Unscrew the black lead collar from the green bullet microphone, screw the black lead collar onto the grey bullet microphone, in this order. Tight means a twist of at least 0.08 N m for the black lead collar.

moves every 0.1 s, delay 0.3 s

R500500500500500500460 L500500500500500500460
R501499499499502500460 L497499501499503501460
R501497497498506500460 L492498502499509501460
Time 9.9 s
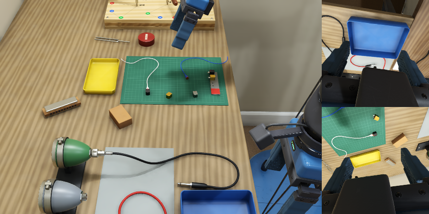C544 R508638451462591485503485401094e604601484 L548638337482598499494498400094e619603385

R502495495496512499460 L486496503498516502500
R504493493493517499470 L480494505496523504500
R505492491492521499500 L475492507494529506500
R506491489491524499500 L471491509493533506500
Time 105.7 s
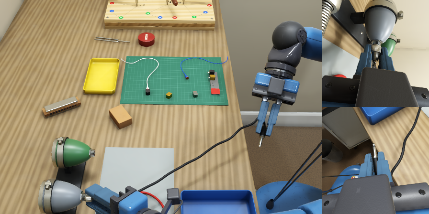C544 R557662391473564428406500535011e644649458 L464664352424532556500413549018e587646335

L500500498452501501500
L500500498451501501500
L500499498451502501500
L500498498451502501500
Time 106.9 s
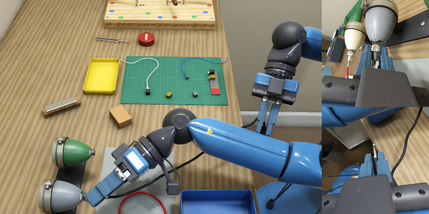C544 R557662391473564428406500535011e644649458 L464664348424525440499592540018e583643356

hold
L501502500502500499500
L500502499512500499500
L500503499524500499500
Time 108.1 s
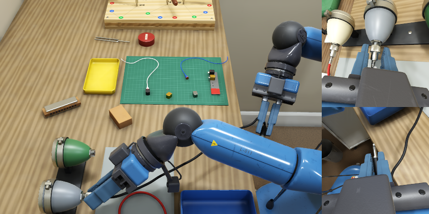C544 R557662391473564428406500535011e644649458 L464665349423560477499535594027e586646347

L501500504550500499500
L501499503549500499500
L500498502547501499500
L500498502546501499500
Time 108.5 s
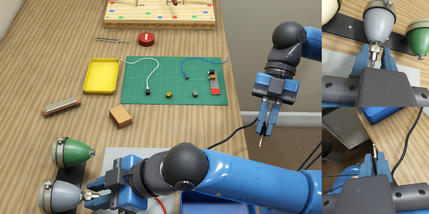C544 R557662391473564428406500535011e644649458 L464664351423559526500460592027e587646339

L500498501541500500500
L500498500533499500481
L501498500520500500500
L501499500508500500500
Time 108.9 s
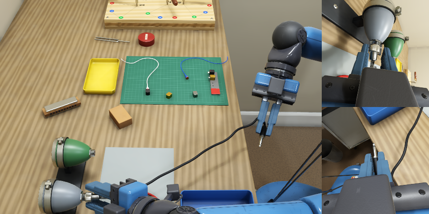C544 R557662391473564428406500535011e644649458 L464663352424528558500410544027e587646334

hold
hold
hold
hold
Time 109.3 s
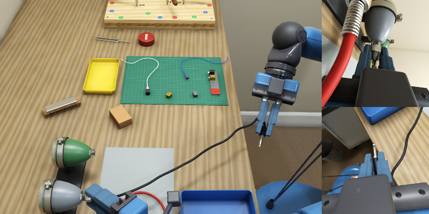C544 R557662391473564428406500535011e644649458 L464663352423513563500402520018e586645333

L500499501492500500500
L500500501480500500500
L500501501468501501500
L500502500460501501500
L500502500456501501500
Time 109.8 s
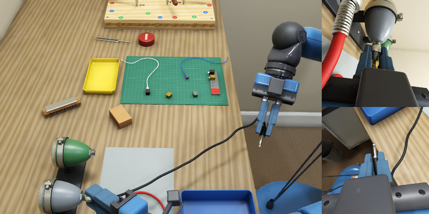C544 R557662391473564428406500535011e644649458 L464663352423522560499406534018e587646333

L500502499454501501500
L500501499452501501500
L500501498451501501500
L500500498451501501500
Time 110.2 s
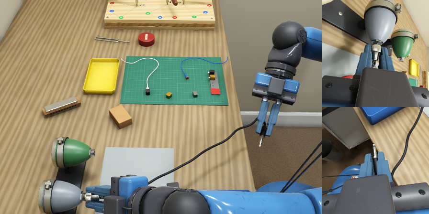C544 R557662391473564428406500535011e644649458 L464664351424555534499447585018e587646338

L500499498450501501500
L500499498450501500500
L500498498451501500500
L500497498450502500500
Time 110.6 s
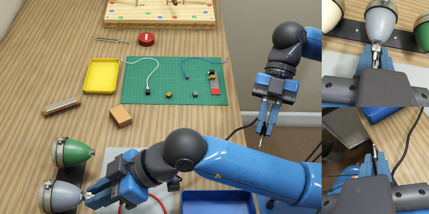C544 R557662391473564428406500535011e644649458 L464665350423563486499521598018e586646347

L500497498450501500500
L500496499454501500500
L500497500464501499500
L500497501476501499510
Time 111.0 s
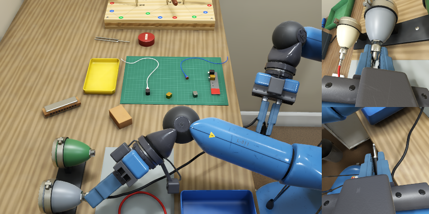C544 R557662391473564428406500535011e644649458 L464664348424535446499583556018e584644354

L500498501489501499509
hold
hold
hold
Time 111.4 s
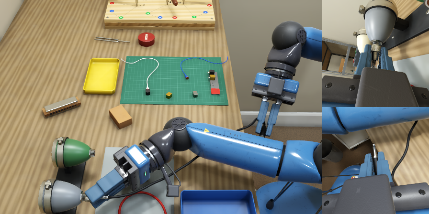C544 R557662391473564428406500535011e644649458 L464663348423513437500598520018e583643357

L500501500
L500501500505500500500
L500501500516500500500
L500502500529500499500
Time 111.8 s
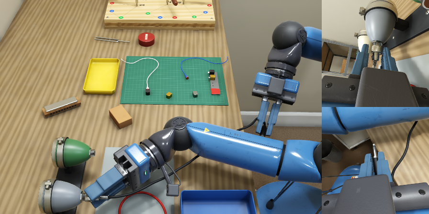C544 R557662391473564428406500535011e644649458 L464663348423513437500598520027e583643357

L501503501541500499500
L501503502548500499500
L500502503550500499500
L500502503550500499500
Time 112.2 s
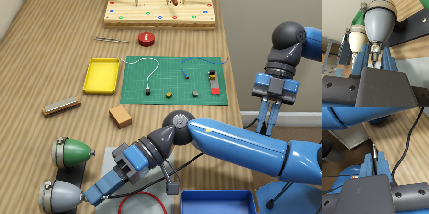C544 R557662391473564428406500535011e644649458 L464664349423537448500581558027e585644354

L500501504550500499500
L500501504550500499500
L500500504550501499500
L500499504550501499500
